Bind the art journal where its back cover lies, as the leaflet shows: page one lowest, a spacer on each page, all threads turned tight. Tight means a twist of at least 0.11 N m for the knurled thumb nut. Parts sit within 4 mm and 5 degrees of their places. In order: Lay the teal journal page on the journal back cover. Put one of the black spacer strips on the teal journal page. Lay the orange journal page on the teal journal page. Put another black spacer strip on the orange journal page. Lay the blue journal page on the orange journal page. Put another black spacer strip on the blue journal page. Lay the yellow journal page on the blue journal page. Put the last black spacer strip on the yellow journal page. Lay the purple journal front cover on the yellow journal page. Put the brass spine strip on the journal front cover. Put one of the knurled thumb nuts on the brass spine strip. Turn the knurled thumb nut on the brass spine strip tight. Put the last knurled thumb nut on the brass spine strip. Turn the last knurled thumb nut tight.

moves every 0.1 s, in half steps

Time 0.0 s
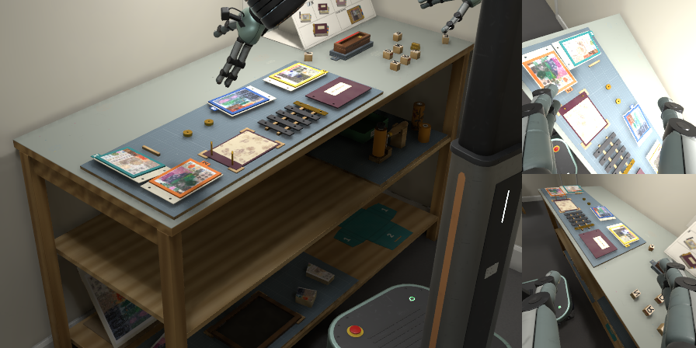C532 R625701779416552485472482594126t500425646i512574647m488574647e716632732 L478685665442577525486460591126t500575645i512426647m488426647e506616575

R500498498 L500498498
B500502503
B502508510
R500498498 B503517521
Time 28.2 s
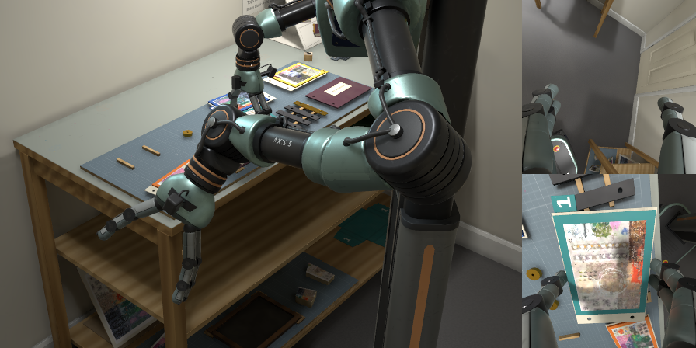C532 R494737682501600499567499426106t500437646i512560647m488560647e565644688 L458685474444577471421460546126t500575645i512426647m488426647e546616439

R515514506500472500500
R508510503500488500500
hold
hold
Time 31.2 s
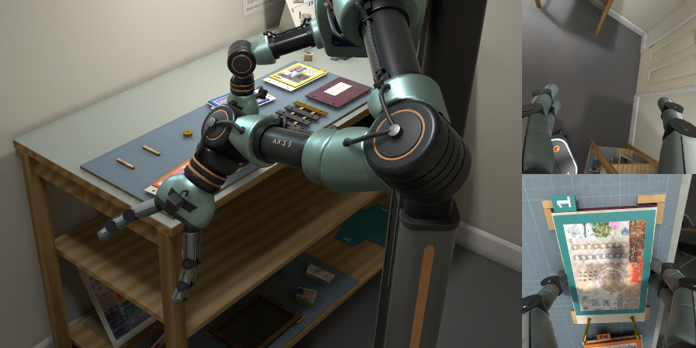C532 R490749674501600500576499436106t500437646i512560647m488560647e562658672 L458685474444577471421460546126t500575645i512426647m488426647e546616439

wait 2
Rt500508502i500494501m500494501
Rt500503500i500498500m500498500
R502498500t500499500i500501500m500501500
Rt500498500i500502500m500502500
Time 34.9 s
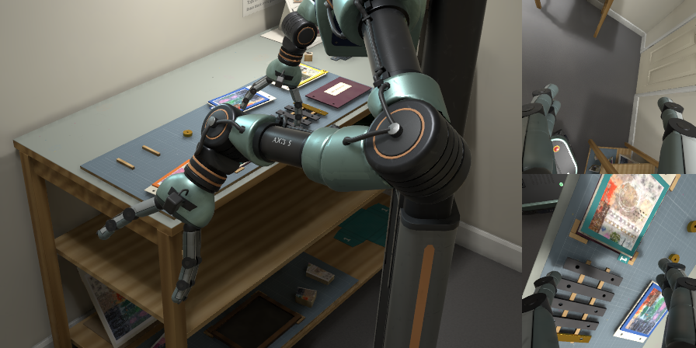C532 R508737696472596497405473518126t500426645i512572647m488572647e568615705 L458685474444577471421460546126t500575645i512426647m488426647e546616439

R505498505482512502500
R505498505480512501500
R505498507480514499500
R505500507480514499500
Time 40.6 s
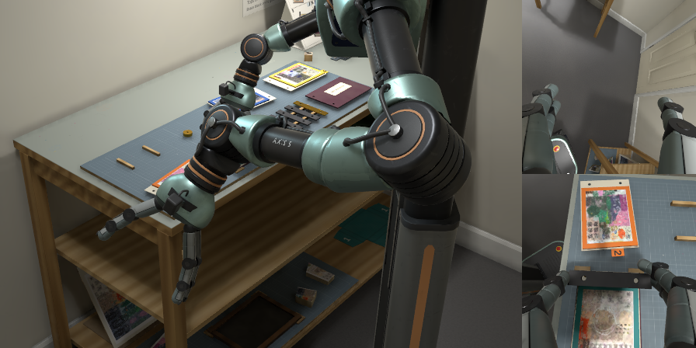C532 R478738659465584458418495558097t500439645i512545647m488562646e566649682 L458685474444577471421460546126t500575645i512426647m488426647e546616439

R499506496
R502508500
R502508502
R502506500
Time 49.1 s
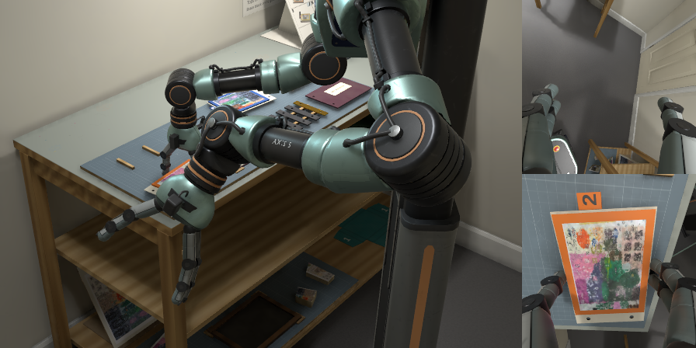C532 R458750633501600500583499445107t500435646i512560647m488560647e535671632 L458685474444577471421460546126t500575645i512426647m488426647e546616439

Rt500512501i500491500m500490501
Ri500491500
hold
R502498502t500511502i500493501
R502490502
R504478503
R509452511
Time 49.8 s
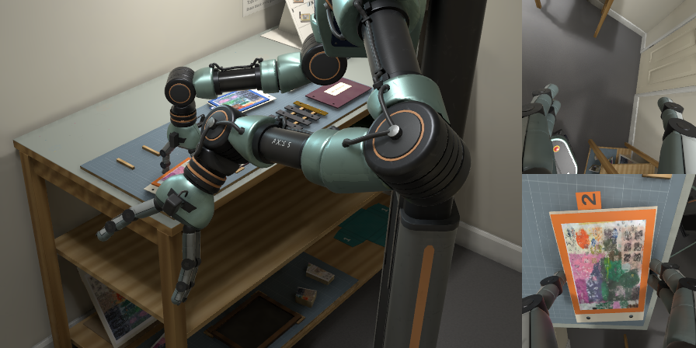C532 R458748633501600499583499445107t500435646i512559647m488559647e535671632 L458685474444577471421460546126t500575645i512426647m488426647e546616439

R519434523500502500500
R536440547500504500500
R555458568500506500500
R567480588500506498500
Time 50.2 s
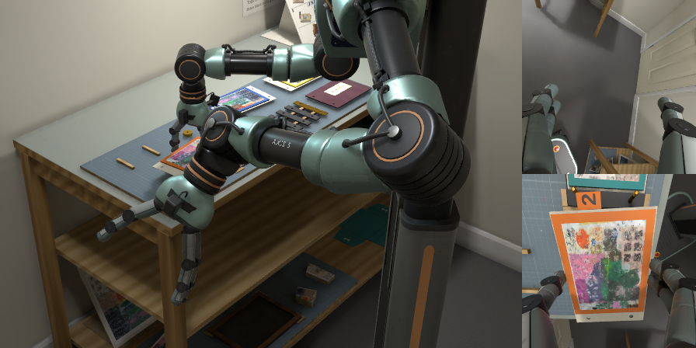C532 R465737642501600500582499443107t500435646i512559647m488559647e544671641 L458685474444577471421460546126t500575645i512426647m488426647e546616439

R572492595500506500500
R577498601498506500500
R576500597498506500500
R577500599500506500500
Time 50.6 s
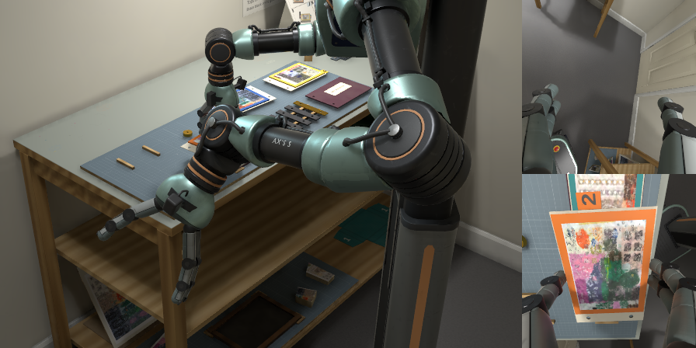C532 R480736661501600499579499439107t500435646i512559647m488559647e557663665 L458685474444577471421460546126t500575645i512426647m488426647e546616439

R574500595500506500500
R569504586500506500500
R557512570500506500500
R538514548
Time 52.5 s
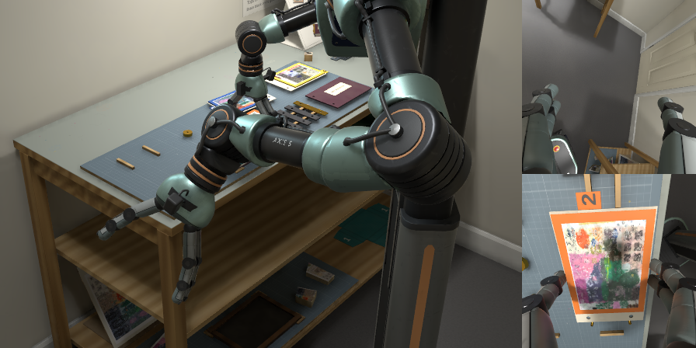C532 R495739679501600499576499436107t500435646i512559647m488559647e566647685 L459685474444577471421460546126t500575645i512426647m488426647e546616439

R476500466
R479502473500500502500
R487502480500500502500
R495502491
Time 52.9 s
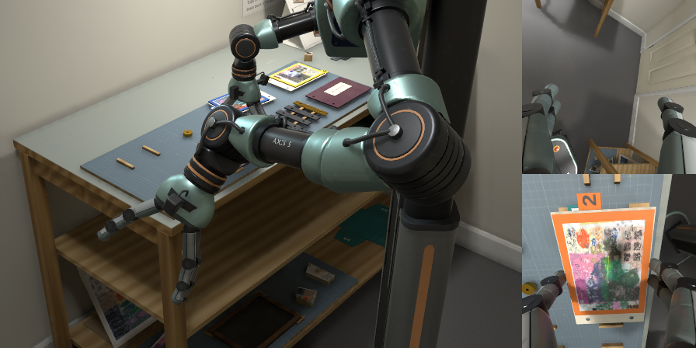C532 R491740674500600499576499436106t500435646i512559647m488559647e565652680 L458685474444577471421460546126t500575645i512426647m488426647e546616439

R500504498
R502506502
R502508500
R500508500
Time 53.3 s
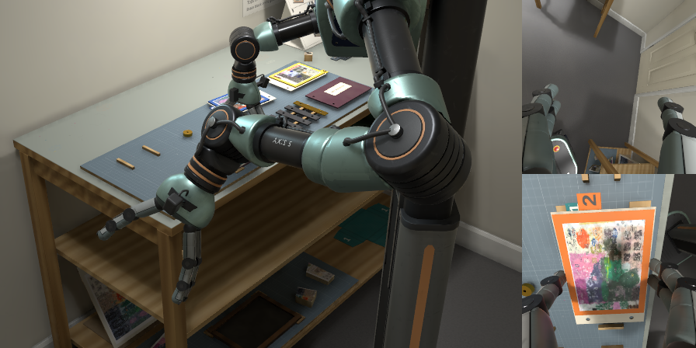C532 R491741674500600498576499436106t500435646i512559647m488559647e565653678 L458685474444577471421460546126t500575645i512426647m488426647e546616439

R500508500
R502512500
R502518500
R502520500
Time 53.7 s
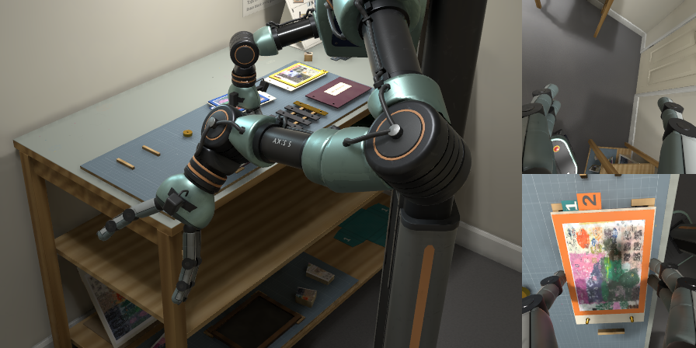C532 R490744674500600498576499436106t500435646i512559647m488559647e564654677 L458685474444577471421460546126t500575645i512426647m488426647e546616439

R502520500
R502520500
R500518500
R500512500
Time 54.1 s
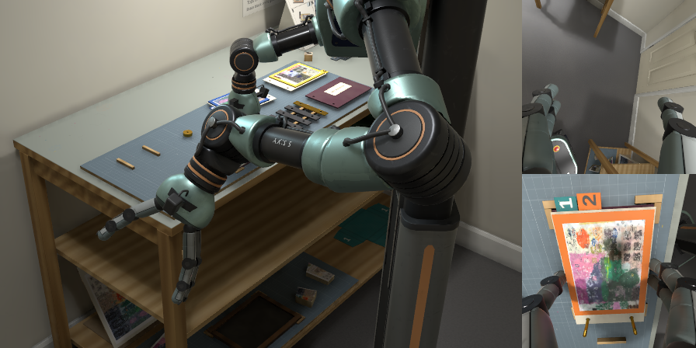C532 R490748674500600498576499436106t500435646i512559647m488559647e563657674 L458685474444577471421460546126t500575645i512426647m488426647e546616439

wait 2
R502498500
Rt500508502i500494501m500493501
Rt500503500i500498500m500498500
Rt500499500i500501500m500501500
Rt500498500i500502500m500502500
Rt500497500i500504500m500503500
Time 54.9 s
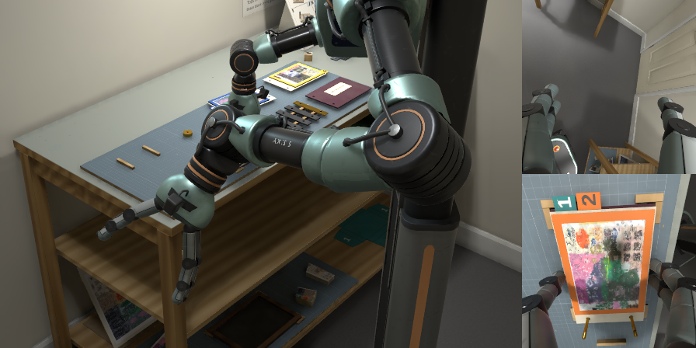C532 R490749674499600498576499436110t500433645i512560647m488560647e563657673 L458685474444577471421460546126t500575645i512426647m488426647e546616439

Rt500496500i500504500m500504500
Rt500493500i500510500m500511500
Rt500495500
hold
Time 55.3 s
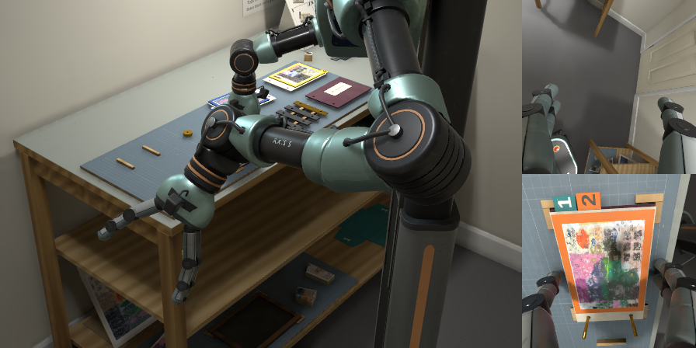C532 R490749674499600498576499436126t500427645i512570647m488570647e563657673 L458685474444577471421460546126t500575645i512426647m488426647e546616439

hold
R502498500
R502496500t500501500i500501499
R502490500500502500500
R504470503500508502500
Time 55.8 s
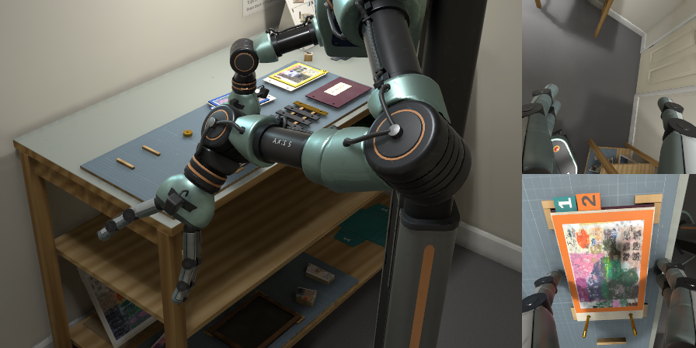C532 R491748674500600498576499435126t500427645i512572647m488572646e563657674 L458685474444577471421460546126t500575645i512426647m488426647e546616439

R507450509499520504500
R514446518497542510500
R523456525496566514500
R530476530492584515500
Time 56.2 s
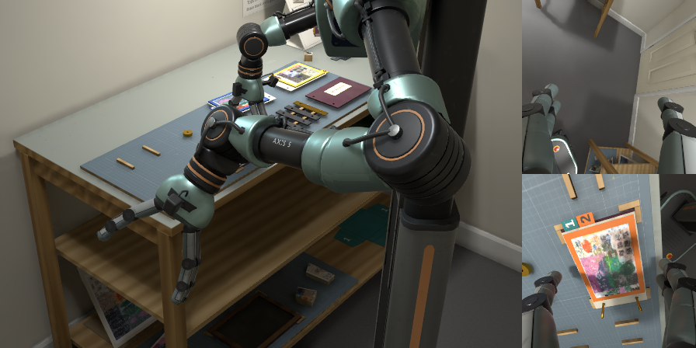C532 R493738677493600499555503417126t500427645i512572646m488572646e568646685 L458685474444577471421460546126t500575645i512426647m488426647e546616439

R532492535490594515500
R531498537488600513500
R531498537485602510500
R531498537481598507500
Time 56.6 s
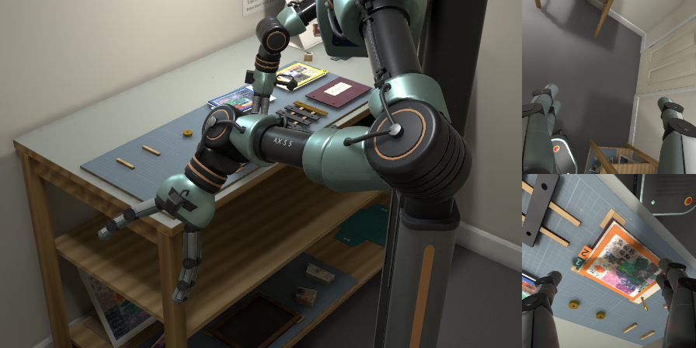C532 R499737684483599499491497400126t500427645i512572646m488572646e571632695 L459685474444577471421460546126t500575645i512426647m488426647e546616439

R533500539479602507500
R531500537475598505500
R533500539469598502500
R531500539464596499500
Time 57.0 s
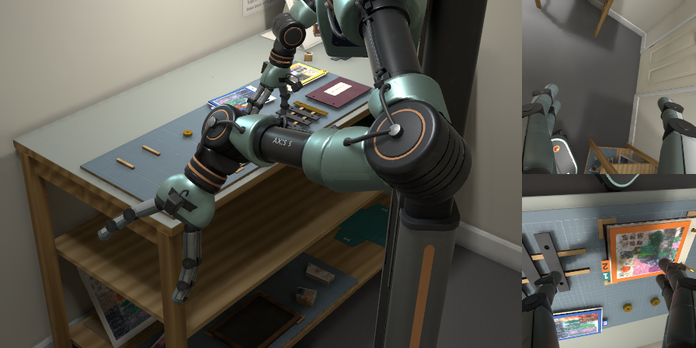C532 R505737692478597495429480432126t500427645i512572646m488572646e569620703 L459685474444577471421460546126t500575645i512426647m488426647e546616439

R529500536462590497500
R524498530466574495500
R519498523472554496500
R516500518474544496500
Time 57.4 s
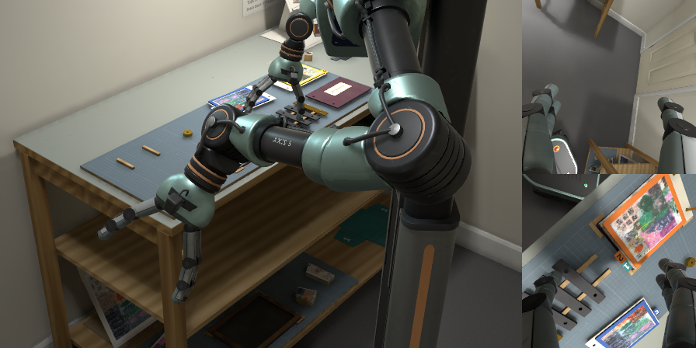C532 R510737697475596486406472479126t500427645i512572646m488572646e565613707 L458685474444577471421460546126t500575645i512426647m488426647e546616439

R516500518474542496500
R516498516475542494500
R516498516473542494500
R514500518471542494500
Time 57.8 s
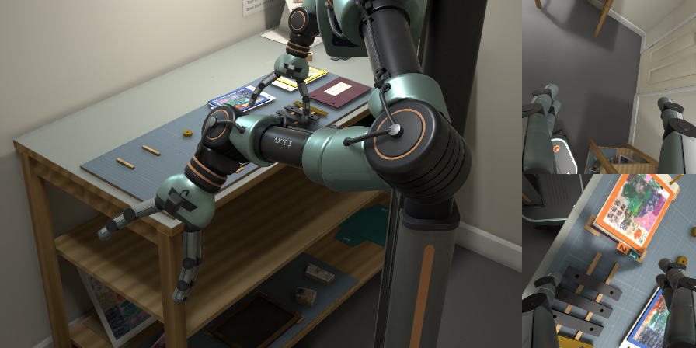C532 R513738701472593475405475516126t500427645i512572646m488572646e565613707 L459685474444577471421460546126t500575645i512426647m488426647e546616439

R514500518466544495500
R516502518463546493500
R517504521461546491500
R514506516469534492500
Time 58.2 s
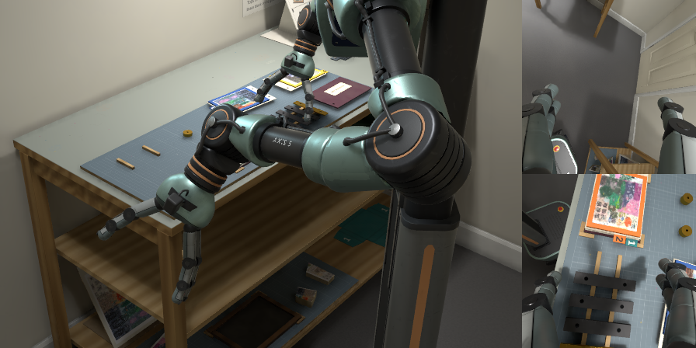C532 R516738705466586462415489551126t500427645i512572646m488572646e569619703 L459685474444577471421460546126t500575645i512426647m488426647e546616439

R507506507482518496500
R504504503492508497500
hold
hold
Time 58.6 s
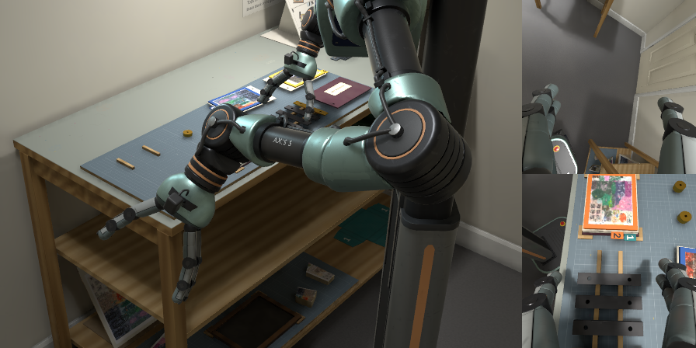C532 R517739706465584458419496559126t500427645i512572646m488572646e569623701 L459685474444577471421460546126t500575645i512426647m488426647e546616439

hold
R500514500
R500530500
R500542498
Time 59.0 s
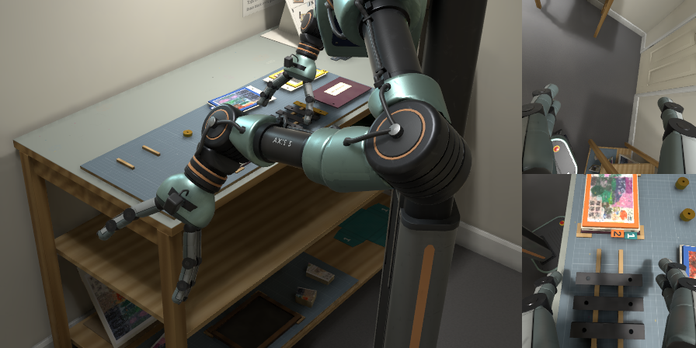C532 R517742706465584458419495559126t500427645i512572646m488572646e569628699 L459685474444577471421460546126t500575645i512426647m488426647e546616439

R500540498
R500530498
R500520498
hold
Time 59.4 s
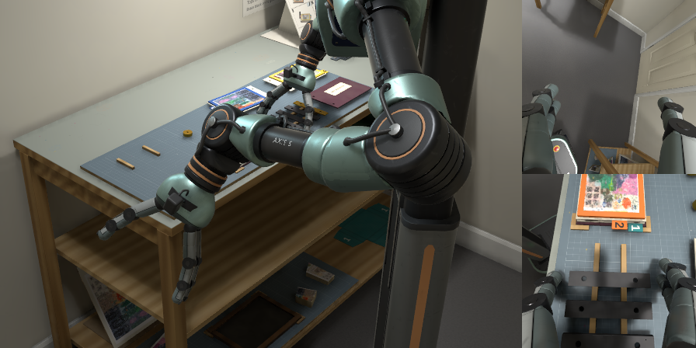C532 R517749706465584458419495559126t500427645i512572646m488572646e568636694 L459685474444577471421460546126t500575645i512426647m488426647e546616439

R500502500
hold
hold
Rt500505500i500495500m500495500
Rt500512500i500487500m500488500
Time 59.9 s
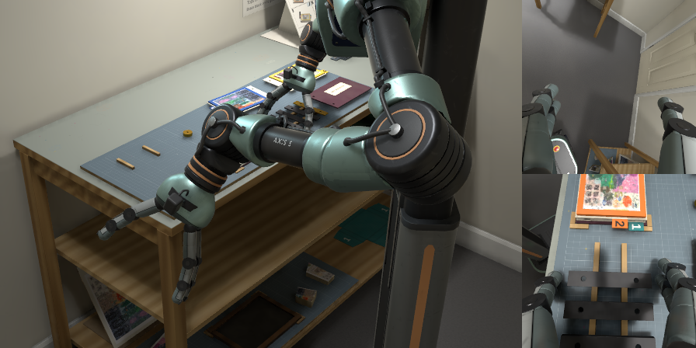C532 R517749706465584458419496559123t500429645i512569646m488569647e568636694 L459685474444577471421460546126t500575645i512426647m488426647e546616439

Rt500512500i500487500m500488500
Rt500511500i500488500m500489500
Rt500507500i500488500m500488500
Rt500498502i500499501m500497501
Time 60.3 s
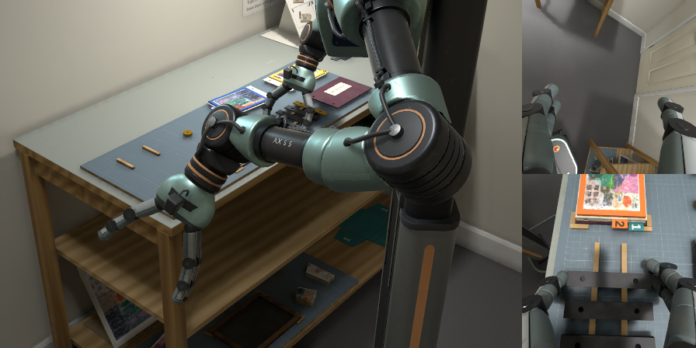C532 R517749706465584458419495559103t500437645i512554647m488561646e568636694 L459685474444577471421460546126t500575645i512426647m488426647e546616439

Rt500503503i500498501m500494502
Rt500508503i500497501m500492502
R500498498
R500490498t500513501i500492500m500488501
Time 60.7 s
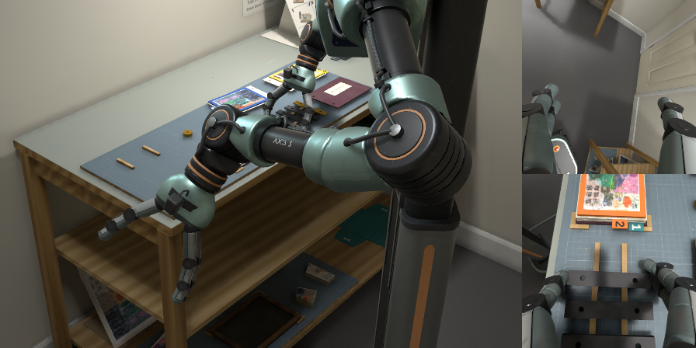C532 R517749706465584458419495559101t500438647i512551648m488561647e568636694 L459685474444577471421460546126t500575645i512426647m488426647e546616439

R496476497502500502500m500486501
R486454484t500512500i500495500m500485501
R471440464i500497500m500483501
R448450434
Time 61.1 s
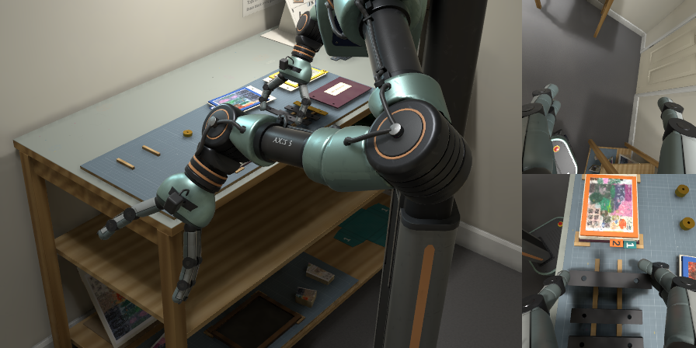C532 R513739701465584459419494558097t500439646i512546647m488562646e570625700 L459685474444577470421460546126t500575645i512426647m488426647e546616439

R433472414
R422488403
R421494402
R419498402
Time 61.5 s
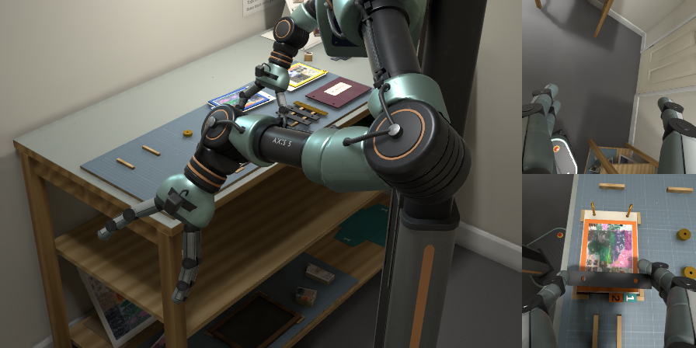C532 R497737682464584459419494558097t500439646i512545647m488562646e569627699 L458685474444577471421460546126t500575645i512426647m488426647e546616439

R420498404
R425500411
R438500425
R459502448
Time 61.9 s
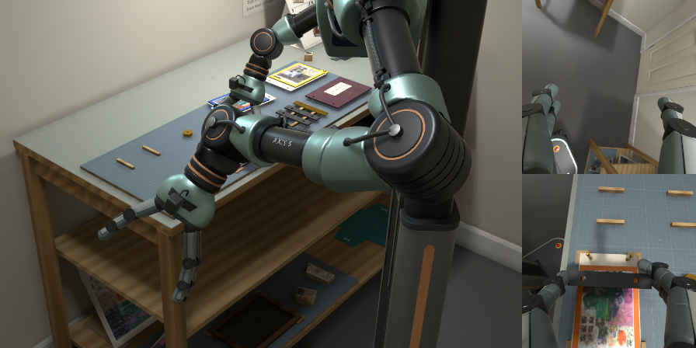C532 R482737665464584459419494559097t500439646i512545647m488562646e569642689 L458685474444577471421460546126t500575645i512426647m488426647e546616439

R479502473
hold
R500500498
hold
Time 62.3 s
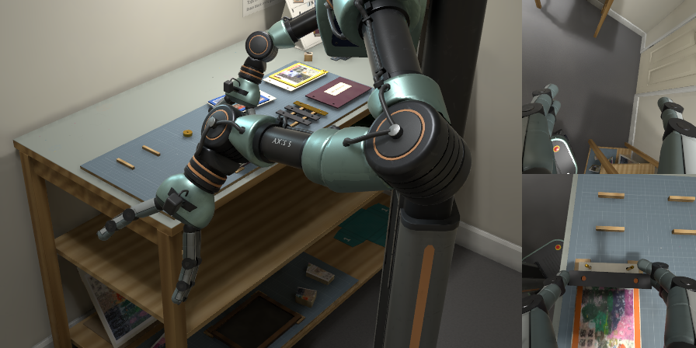C532 R480738663464584459419494559097t500439646i512545647m488562646e568645686 L458685474444577471421460546126t500575645i512426647m488426647e546616439

hold
R495500491500498500500
R488502484
R485502480498498498500
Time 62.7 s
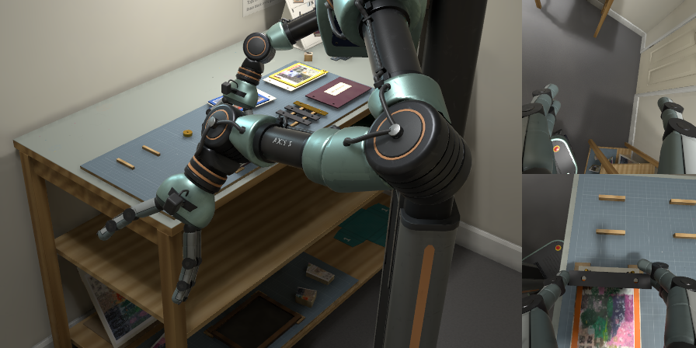C532 R479738661465584458419494558097t500439646i512545647m488562646e567647684 L459685474444577471421460546126t500575645i512426647m488426647e546616439

R488502482498498498500
R491504491
R498508498
R502508500
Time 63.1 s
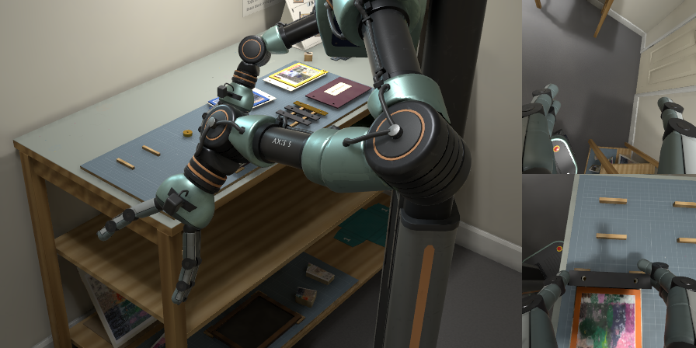C532 R477740659466584458418496557097t500439646i512545647m488562646e566650681 L458685474444577471421460546126t500575645i512426647m488426647e546616439

R502506500
R502506500
R500508500
R502512500
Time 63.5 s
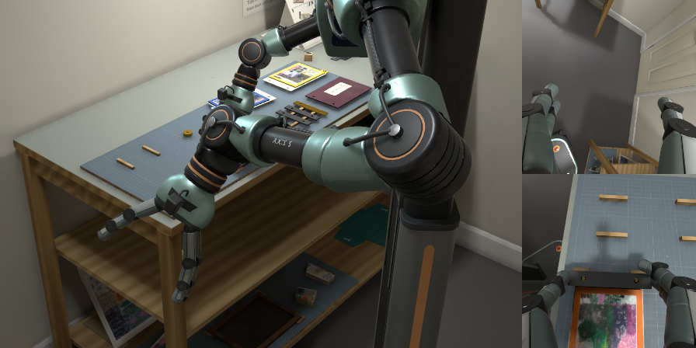C532 R477741659466584458418495557097t500439646i512545647m488562646e565651680 L458685474444577471421460546126t500575645i512426647m488426647e546616439

R502516500
R502518500t500510501m500482502
R500520500
R500520500
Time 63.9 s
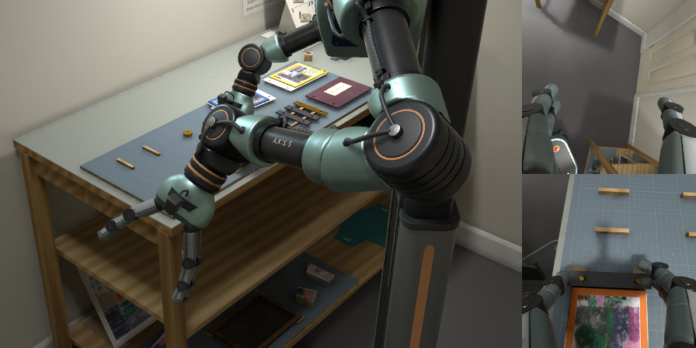C532 R477745659466584457418496557097t500439646i512545647m488561646e564654677 L458685474444577471421460546126t500575645i512426647m488426647e546616439

R502518500
R502510500
hold
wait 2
Rt500505501m500491501
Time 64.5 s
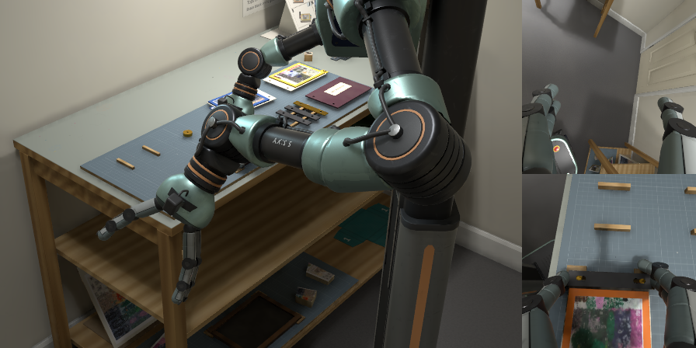C532 R477747659466584458418495557097t500439646i512545647m488561646e564655676 L458685474444577471421460546126t500575645i512426647m488426647e546616439

Rt500501500m500500501
Rt500498500i500502500m500502500
Rt500497500i500503500m500503500
Rt500496500i500505500m500503500
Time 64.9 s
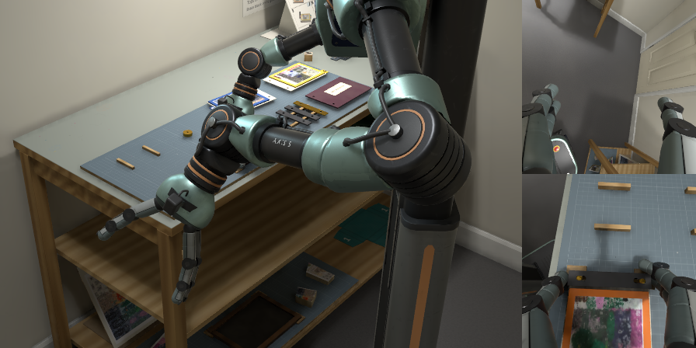C532 R477747659466584458418496557102t500436645i512547647m488564646e564655676 L458685474444577471421460546126t500575645i512426647m488426647e546616439

Rt500494500i500513500m500507500
Rt500491500i500524499m500510500
Rt500493500i500521499
Rm500502501
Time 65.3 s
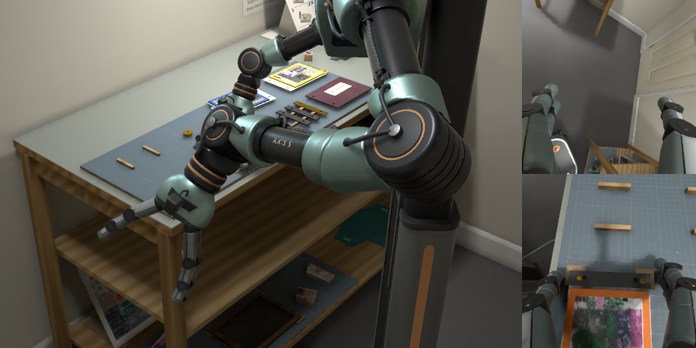C532 R477747659466584458418496557126t500427645i512569647m488574646e564655676 L458685474444577471421460546126t500575645i512426647m488426647e546616439

hold
hold
Ri500501500
R502496500m500499500
R502494500
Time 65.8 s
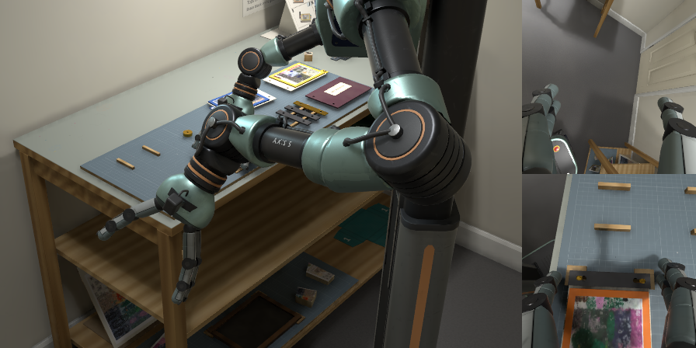C532 R477747659466584458418496557126t500427645i512572647m488573647e564655676 L458685474444577471421460546126t500575645i512426647m488426647e546616439

R502476502
R502452502
R503436506506502501500
R504436515514504500500
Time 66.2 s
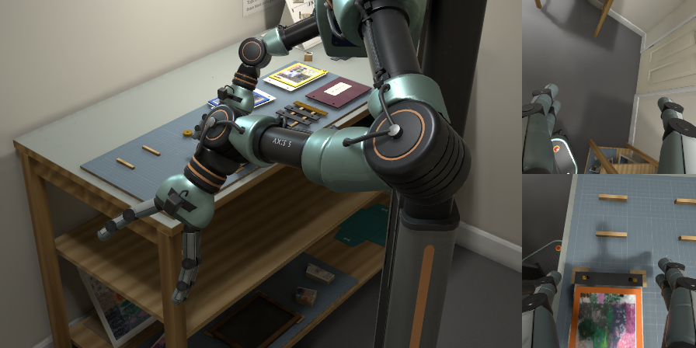C532 R477739659465584459418495558126t500427645i512572647m488572647e566650682 L458685474444577471421460546126t500575645i512426647m488426647e546616439

R506454529526506500500
R506476547540512499500
R508492558552516501500
R508496572558518502500
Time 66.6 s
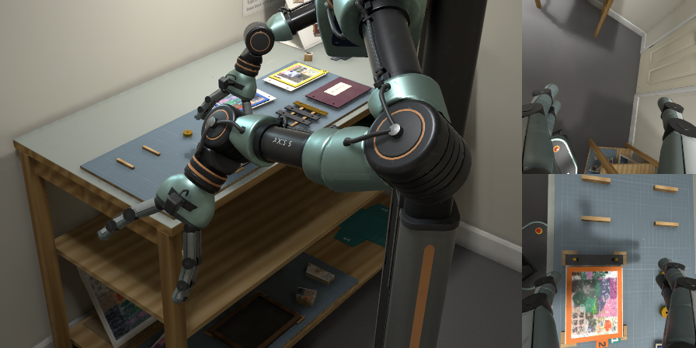C532 R479733668464592485423480560126t500427645i512572647m488572647e570643687 L458685474444577471421460546126t500575645i512426647m488426647e546616439

R510498586564520503500
R511500598564520503500
R513500613554520501500
R513500625538518499500
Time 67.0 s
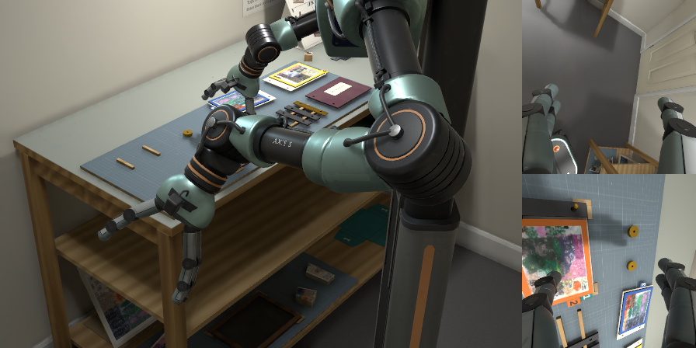C532 R481733689464589528431454556126t500427645i512572647m488572647e573646682 L459685474444577471421460546126t500575645i512426647m488426647e546616439

R516502635515516492500
R514502633496512487500
R512500619480510481500
R509500598473508478500
